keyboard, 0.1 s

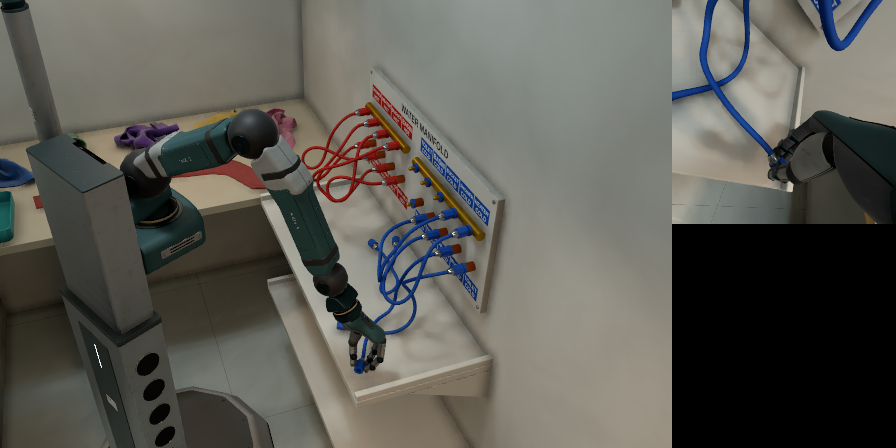R 55 1214 1112, -20 96 -18, 98 19 -10, 15, tips 13 31 126, 22 62 128, 4 61 129. Base. Camera 2046, 0 59 81, 100 0 0

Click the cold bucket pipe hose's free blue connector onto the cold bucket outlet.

> d6 r2 w3 q5 j4 x15
